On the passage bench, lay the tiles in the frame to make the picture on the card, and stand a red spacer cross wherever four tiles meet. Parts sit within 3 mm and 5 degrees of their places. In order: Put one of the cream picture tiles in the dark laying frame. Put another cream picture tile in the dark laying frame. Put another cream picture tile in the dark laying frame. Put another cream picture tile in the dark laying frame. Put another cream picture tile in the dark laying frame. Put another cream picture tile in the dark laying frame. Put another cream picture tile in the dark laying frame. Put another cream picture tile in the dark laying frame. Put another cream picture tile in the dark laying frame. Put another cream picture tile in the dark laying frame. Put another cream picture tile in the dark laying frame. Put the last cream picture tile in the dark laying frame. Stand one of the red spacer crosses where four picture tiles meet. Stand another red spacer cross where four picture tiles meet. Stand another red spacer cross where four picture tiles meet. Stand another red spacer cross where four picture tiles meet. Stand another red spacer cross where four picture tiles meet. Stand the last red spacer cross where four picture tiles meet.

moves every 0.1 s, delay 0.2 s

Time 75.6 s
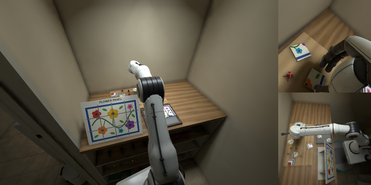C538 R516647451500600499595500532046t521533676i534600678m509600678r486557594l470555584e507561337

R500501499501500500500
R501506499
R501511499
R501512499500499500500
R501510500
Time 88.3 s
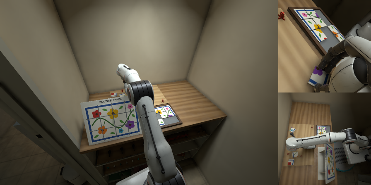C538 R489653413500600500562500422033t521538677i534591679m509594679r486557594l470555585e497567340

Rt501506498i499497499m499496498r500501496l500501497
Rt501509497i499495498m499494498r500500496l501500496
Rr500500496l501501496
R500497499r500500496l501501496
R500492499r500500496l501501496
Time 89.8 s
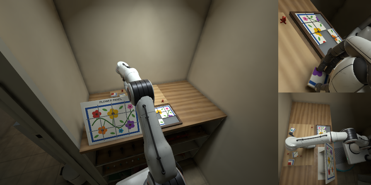C538 R489645413500600500570500428033t520537676i534589678m509594678r486560580l469559573e497563336

R512441499500474499500
R517439499500472499500
R523440498500472499500
R530443497500472499500
R536447495500472499500
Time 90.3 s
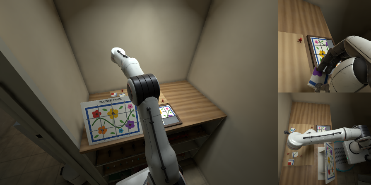C538 R495614413499600500595501469033t520537676i534589678m509594678r486561579l469560572e502548320

R542453491501472499500
R550459487501472499500
R553471481501472499500
R555482477501472499500
R554494472501473499500
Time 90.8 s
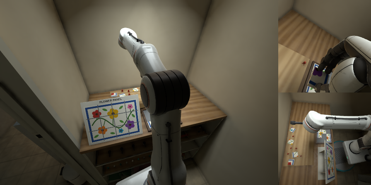C538 R518589409499600499597501523033t520537676i534589678m509594678r486561579l469560572e515534294

R553506467502473499500
R549518464502472500500
R542529464501473500500
R535537467501474499500
R524539473502477499500
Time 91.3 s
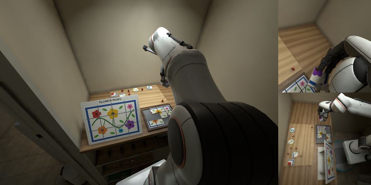C538 R545592393499600499571502571033t520537676i534589678m509594678r486561579l469560572e518532261

R519540477502479499500
R515540482501481500500
R511539486500482500500
R508538488500483500500
R507538490501483500500
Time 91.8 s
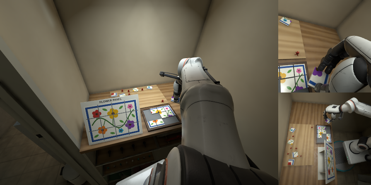C538 R557613380500600499534501594033t520537676i534589678m509594678r486561579l469560572e511534253

R506539492501483500500
R505540494501482500500
R503540495500482500500
R502538496500482501500
R501534497500483501500
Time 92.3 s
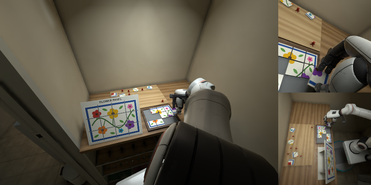C538 R560634376501600500500500600033t520537676i534589678m509594678r486561579l469560572e513532263

R501524499501487500500
R500514500501492500500
hold
hold
R500500499
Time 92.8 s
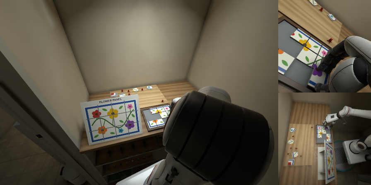C538 R560648375500600501476499597033t520537676i534589678m509594678r486561579l469560572e520532273

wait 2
R500499500
hold
R498501499
R497503498
R497504499
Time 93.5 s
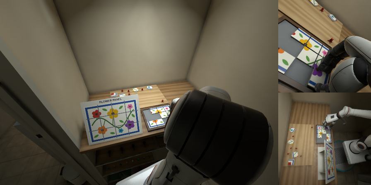C538 R560648375500600501476499597033t520537676i534589678m509594678r486561579l469560572e520532273

R499505500
R499505500
R500503499
R501500498
R503499498
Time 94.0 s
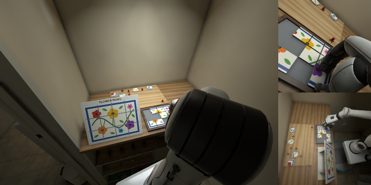C538 R560651374500600500476499597033t520537676i534589678m509594678r486561579l469560572e520532273

hold
hold
R501500499
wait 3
R501500498499499500500
hold
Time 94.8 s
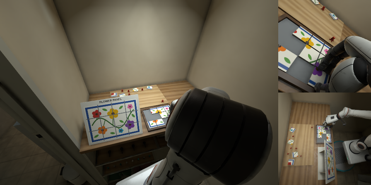C538 R560651374500600501477499597033t521538676i534590678m509594678r486561579l469560572e520532273

hold
hold
R501499498500499499500
hold
hold
Ri499494499m500493498
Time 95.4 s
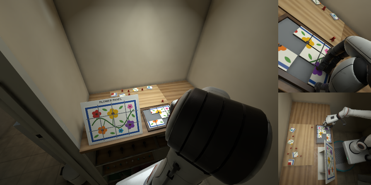C538 R561651374500600500475500597033t522539676i534592678m509595678r486561579l469560572e520532273

Rt500505499i499497499m500496498r500499502l501499502
Rt500499500i500504500m500501499r500499506l502497507
Rt500494501i500508500m500504500r500495510l502495509
Rt500493501i500508500m500505500r500497510l501498509
Rl500499505
Ri500501500m500501500r500500503
Rr500500502l500500502
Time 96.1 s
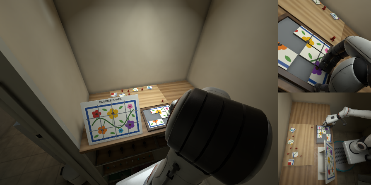C538 R561651374500600500475500597045t522533677i534600678m509600678r486557591l470555582e520532274

R500500500
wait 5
R499500500
hold
R499500500
hold
hold
R500493500
R499486500
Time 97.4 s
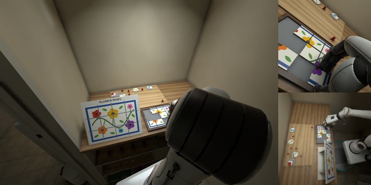C538 R561651374500600500475500597046t522532677i534600678m509600678r486557593l470555585e520532274

R493483504
R484483509
R471484516
R460486523
R453489527500501501500
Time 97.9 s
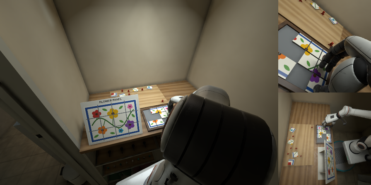C538 R553643378500600500475500597046t522532677i534600678m509600678r486557593l470555585e517532269

R448491530
R448494530
R448495530
R447495531502501501500
R446496531
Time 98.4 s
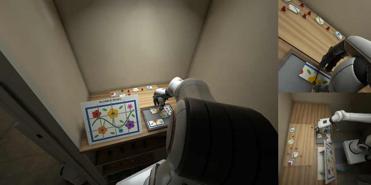C538 R526639394501600499476501597046t522532677i534600678m509600678r486557593l470555585e520532271

R447498530501501501500
R447499530
R447499531
R447499531502501501500
R447500530
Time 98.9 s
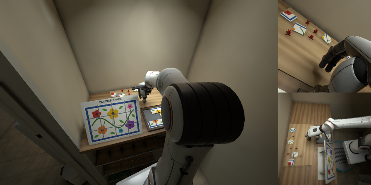C538 R497638411501600499478502597046t522532677i534600678m509600678r486557593l470555585e519533286

R447501529
R448502530
R448503531501501501500
R448504530
R449505530
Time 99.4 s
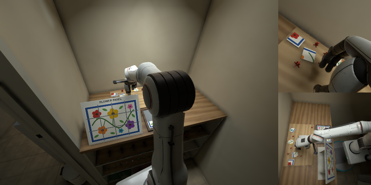C538 R468639428501600499479501598046t522532677i534600678m509600678r486557593l470555585e510538305

R450507529502501501500
R452509528
R459511524
R469512519
R482512512
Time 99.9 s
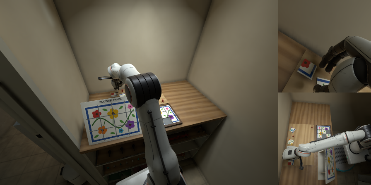C538 R441643443501600499481501598046t522532677i534600678m509600678r486557593l470555585e496551322

R491511506
R498506503501501501500
hold
R502500500
hold
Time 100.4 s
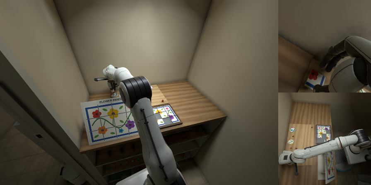C538 R435647446500600500481500598046t522532677i534600678m509600678r486557593l470555585e493555326

hold
hold
R502499499
R503498499
hold
hold
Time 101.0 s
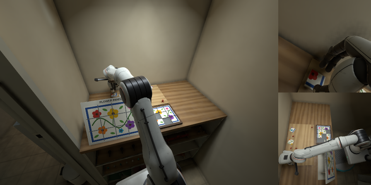C538 R435648447500600500481500598046t522532677i534600678m509600678r486557593l470555585e493555326

hold
R500506499500499500500
R500512499
R500513499
R500509499
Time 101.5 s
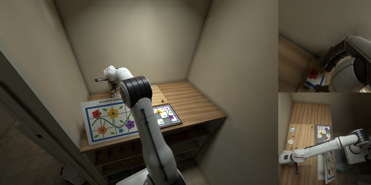C538 R435650446500600500480500598046t522532677i534600678m509600678r486557593l470555585e493556327

R501505499
R501503500
R501501500
hold
Rt500504500i500497500m500497500
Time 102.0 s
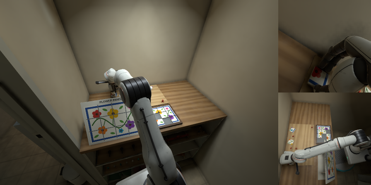C538 R435654447500600500480500598046t522532677i534600678m509600678r486557593l470555585e492557328

R501499499t500509500i500491500m500491500
Rt500509500
Rt500505499i500498499m500497499r500500499l500500499
Rt500507498i500499499m500497498r500501496l501500496
Rt500508498m500496498r500500496
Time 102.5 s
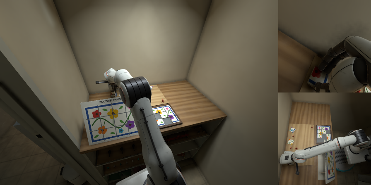C538 R435653447500600500481500598033t522539677i534592678m509595679r486557593l470555585e492557328

R501499499t500509498i499498500r500500496l501501496
R501494499r500500496l501501496
R501490499r500501496
R501491500i500498499r500501496l500501497
Rr500501496l500501497
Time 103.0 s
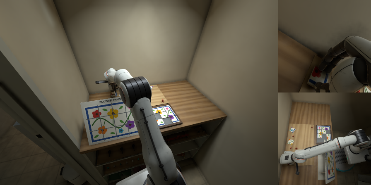C538 R435652446500600500481500598033t521540676i533592678m509596678r486557586l470557578e493556327

hold
Rr499501496l500501497
R500498499
hold
R500498499r500502499l500501499
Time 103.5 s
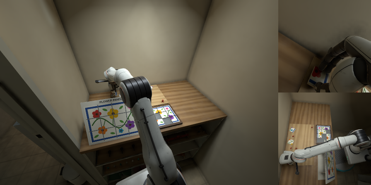C538 R435651446500600500481500598033t521540676i533592677m509596678r486559581l469558574e493556327

R500498499
hold
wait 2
R502491499500505500500
R503482499500512500500
R508473498500518500500
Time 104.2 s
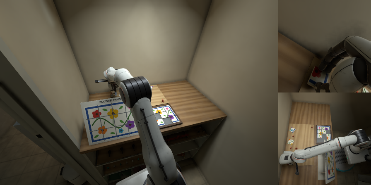C538 R435651446500600500482500598033t521540676i533592677m509596678r486560580l469559573e492556326

R514469497500523499500
R522469495500527499500
R529471493500530498500
R533476491499530498500
R535479489499530498500
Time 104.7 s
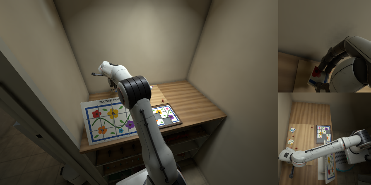C538 R443636445500600500523500597033t521540676i533592677m509596678r486560580l469559573e492553323

R537484486498531497500
R537488484498530497500
R537491483497530497500
R537492481497530498500
R537495479497531498500
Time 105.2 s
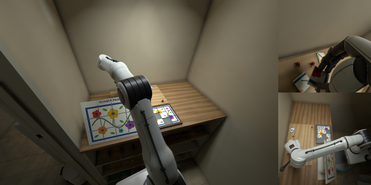C538 R462627438501600499572500569033t521540676i533592677m509596678r486560580l469559573e492553323

R536496478496531498500
R535498476496531498500
R535500475496531498500
R534502473496530499500
R533503472496530500500
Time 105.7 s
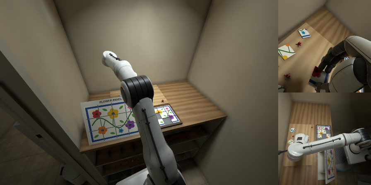C538 R481625427500600495598501517033t521540676i533592677m509596678r486560580l469559573e495554326

R532504471496531500500
R531507470496531500500
R529510469496531500500
R528511467496531500500
R526514467497531500500
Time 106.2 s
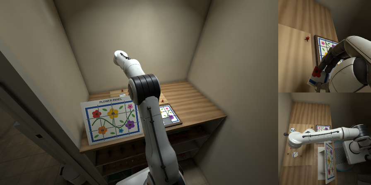C538 R498627412495600492592501460033t521540676i533592677m509596678r486560580l469559573e503552327

R523517468497530501500
R519521470497530501500
R516526472498530501500
R511526479498527501500
R507522487498522501500
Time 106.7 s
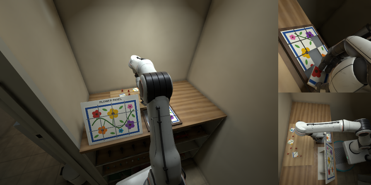C538 R510637396490599494555501417033t521540676i533592677m509596678r486560580l469559573e512549325

R503516494499516501500
R501510496500511501500
R501504498500505501500
hold
hold
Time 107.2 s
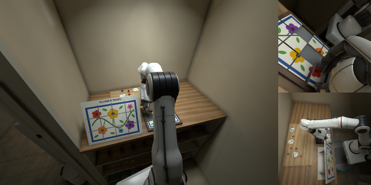C538 R512647391487599497525500403033t521540676i533592677m509596678r486560580l469559573e516550326

R500499499500500500500
R500500498
R501502496500501500500
R501503494
R501506495500501500500
R501507498
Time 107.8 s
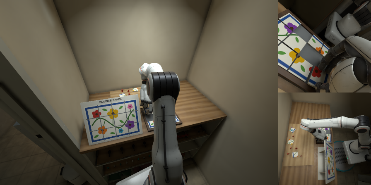C538 R512648390487599497524500403033t521540676i533592677m509596678r486560580l469559573e516549326

R501505499
R500501499
R500500500
R500500502
hold
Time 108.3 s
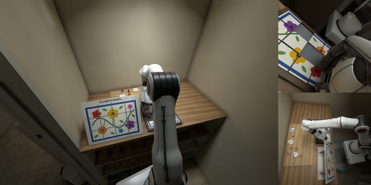C538 R512651390487599497523500403033t521540676i533592677m509596678r486560580l469559573e516550327

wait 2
Rt501507498i500498500
Rt501501499i500502500m500498498r500498503l500500503
Rt501495500i500506500m500502499r500497509l502496507
Rt501493501i500507501m500503500r500498512l502495508
Rt500493501i500505501m500504500r500499509l501498508
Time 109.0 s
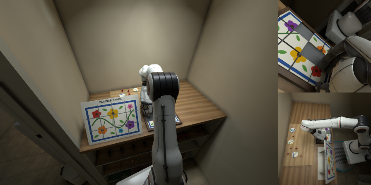C538 R512651390487599496523500403035t521539676i533595677m509597678r486558584l469558576e516550327

Rm500502500r500501504l500500505
Rr500500502l500500502
Rl500500501
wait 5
R501500499
hold
hold
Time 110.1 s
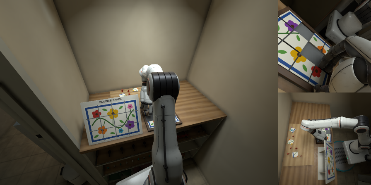C538 R512651390487599497523500403046t521533677i533600678m509600678r486557594l470555585e516550327

hold
R500493499
R500486500500499500500
R499482504501494500500
R497483510500489500500
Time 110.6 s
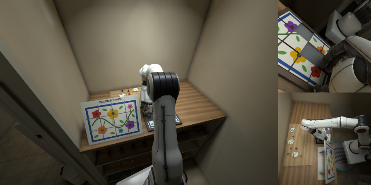C538 R512648390486599497524500403046t521533677i533600678m509600678r486557594l470555585e516550326

R492484521500484499500
R488485533500479498500
R482488539501475498500
R478492541502472498500
R474494541502471498500
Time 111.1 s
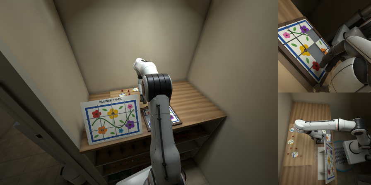C538 R507640404489599493555500416046t521533677i533600678m509600678r486557594l470555585e509557333

R471496539503472498500
R468497537504471498500
R465498535505471498500
R463499533505471499500
R461500531505471500500
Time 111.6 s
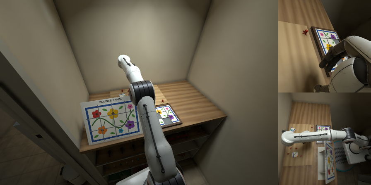C538 R491638425497600492591499458046t521533677i533600678m509600678r486557594l470555585e496571342

R458502528505471500500
R457504524505471500500
R456506521504471501500
R458508517504472501500
R464511512504475502500
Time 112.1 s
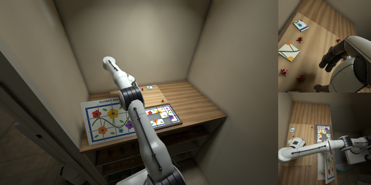C538 R469640439501600495599499511046t521533677i533600678m509600678r486557594l470555585e484577341

R472513507504480502500
R484511504504485502500
R492510501503489502500
R498504500502494502500
R500501500501498501500
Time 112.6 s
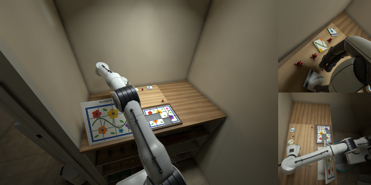C538 R456647443501600499589500545046t521533677i533600678m509600678r486557594l470555585e482571336

hold
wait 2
R501499499
hold
R502499499
hold
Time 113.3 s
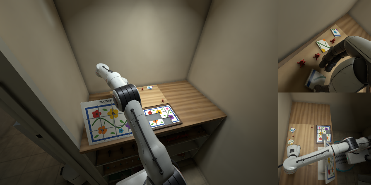C538 R456648443500600500589500546046t521533677i533600678m509600678r486557594l470555585e483570335

hold
hold
R501505500500499500500
R501511500
R501513499
R501510499
